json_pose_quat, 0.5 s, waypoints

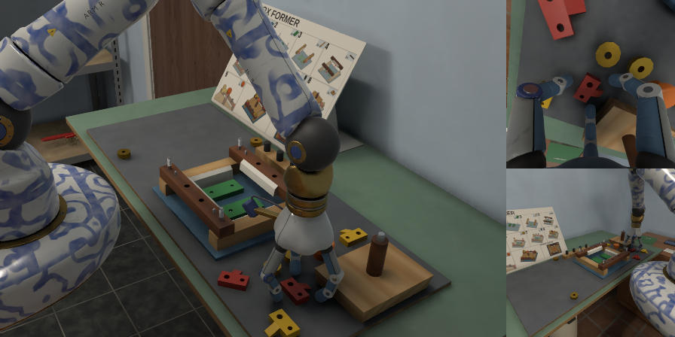R 416 -266 26, -1 -1 -100, 100 -2 -1, 61, tips 0 -39 147, 34 20 147, -33 19 147. Base. Camera 1 -744 609, 48 71 -51, 84 -54 3
{"arm": {"position": [0.416, -0.266, 0.026], "rotation": [0.000, 0.714, 0.700, -0.006], "gripper": 0.061, "thumb": [0.000, -0.039, 0.147], "index": [0.034, 0.020, 0.147], "middle": [-0.033, 0.019, 0.147]}, "base": [0.000, 0.000, 0.000]}

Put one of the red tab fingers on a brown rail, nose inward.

{"arm": {"position": [0.416, -0.266, 0.025], "rotation": [0.001, 0.715, 0.700, -0.005], "gripper": 0.048, "thumb": [0.000, -0.029, 0.147], "index": [0.028, 0.016, 0.147], "middle": [-0.027, 0.015, 0.148]}}
